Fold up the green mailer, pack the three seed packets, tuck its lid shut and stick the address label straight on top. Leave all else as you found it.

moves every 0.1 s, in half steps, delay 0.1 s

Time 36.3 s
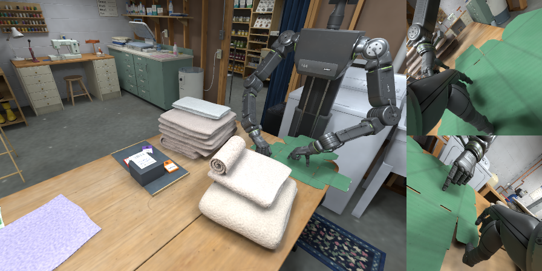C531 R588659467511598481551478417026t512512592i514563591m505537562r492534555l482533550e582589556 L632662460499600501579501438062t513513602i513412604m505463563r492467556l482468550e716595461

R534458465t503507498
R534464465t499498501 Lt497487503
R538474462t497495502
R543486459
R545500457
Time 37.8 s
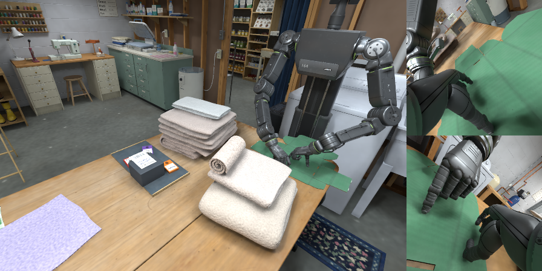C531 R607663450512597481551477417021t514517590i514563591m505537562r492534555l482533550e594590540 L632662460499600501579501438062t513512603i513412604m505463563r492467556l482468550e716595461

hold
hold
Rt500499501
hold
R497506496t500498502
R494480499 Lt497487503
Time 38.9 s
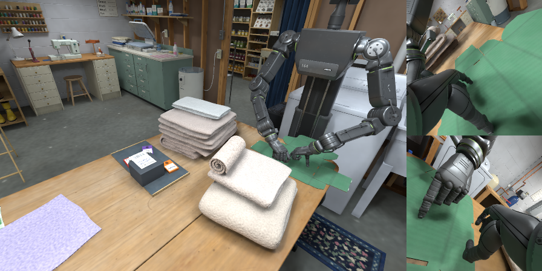C531 R604654452511597481551478417022t513516591i514563591m505537562r492534555l482533550e586588545 L632662460499600501579501438062t513512603i513412604m505463563r492467556l482468550e716595461

R443466553
R465482531
hold
R494502501
hold
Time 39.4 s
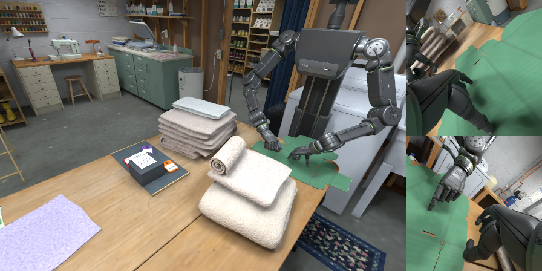C531 R595647461512597481551477417021t513516590i514563591m505537562r492534555l482533550e578585556 L632662460499600501579501438062t512512603i513412604m505463563r492467556l482468550e716595461

hold
Li502513503
Lt497487503
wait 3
R479518516
R459532532
R444550547500498500500
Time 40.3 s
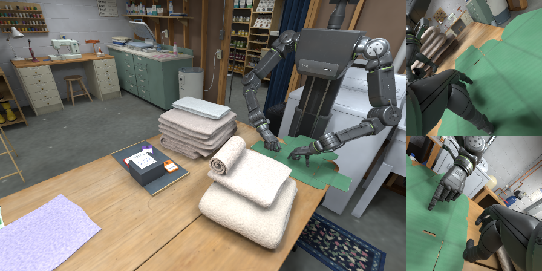C531 R594647461512597481551477417021t513516590i514563591m505537562r492534555l482533550e578586556 L632662460499600501579501439062t513512603i513412604m505463563r492467556l482468550e716595461

R442560548
R456568535
R473572519
R489566506
R500556498
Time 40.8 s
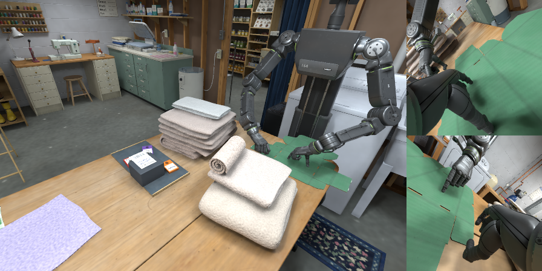C531 R585658469512597481552477418021t513516590i514563591m505537562r492534555l482533550e580588558 L632662460499600501579501439062t513512603i513412604m505463563r492467556l482468550e716595461

R507538493
R512522488
R515514485
R517514483
R515512483t502499502
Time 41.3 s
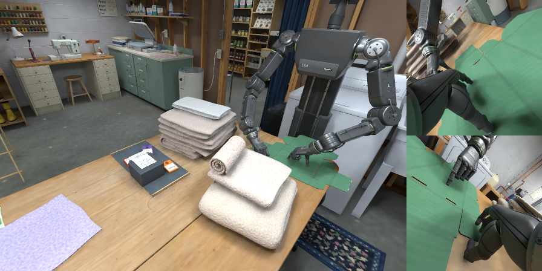C531 R586664468512597481552478417021t512517589i514563591m505537562r492534555l482533550e584590554 L632662460499600501579501438062t512512603i513412604m505463563r492467556l482468550e716595461

R515512485
R514508485
R514502487t503501502 Li502512503
R512498488
R512494490t504503501
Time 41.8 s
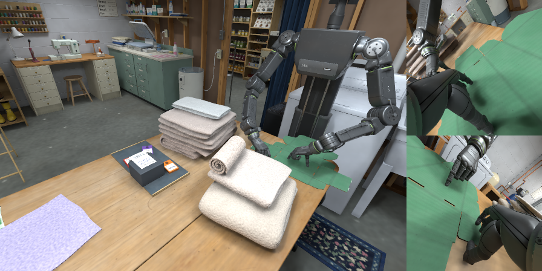C531 R587663467511598482552479417023t512514590i514563591m505537562r492534555l482533550e584590553 L632662460499600501579502438062t512512603i513413604m505463563r492467556l482468550e716595461

R510490490
R510486490t505506499e483490509
R512480490t505508498
R516474487500500498500t505509497
R523466481t505511496
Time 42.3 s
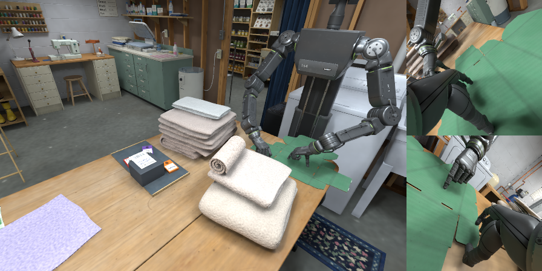C531 R588661466511598481552478417027t512510593i514563591m505537562r492534555l482533550e583589554 L632662460499600501579501438062t513512603i513413604m505463563r492467556l482468550e716595461

R530460474t506512496
R540460464t506513495
R547464459t507512496
R554480453
R558496450t506507499
